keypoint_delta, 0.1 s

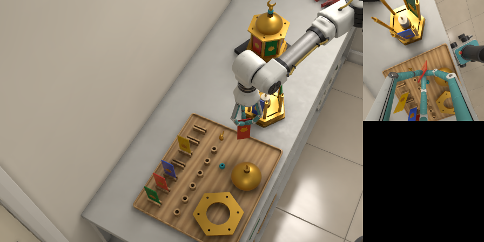R 113 1254 820, 0 100 2, 11 2 -99, 1, tips 0 -8 200, 5 4 199, -5 4 199. Base. Camera 2274, -7 83 55, 100 8 0

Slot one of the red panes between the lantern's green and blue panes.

R555507531497500504506501496t500513496i487492494m513492494 B500500500
